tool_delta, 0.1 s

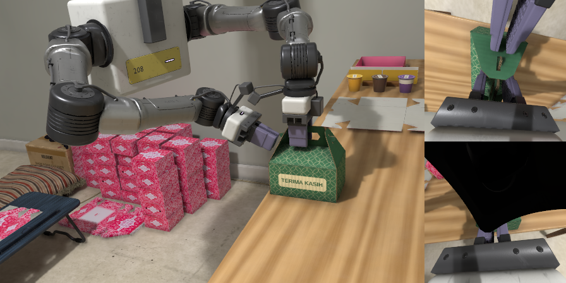R 96 389 933, 82 43 -39, -43 0 -90, 9. L 161 377 903, 0 100 0, 43 0 90, 31. Base. Camera 1282, -4 38 93, 99 10 0

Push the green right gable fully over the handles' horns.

R490510478500500500540 L500501465500500500529 B500500500
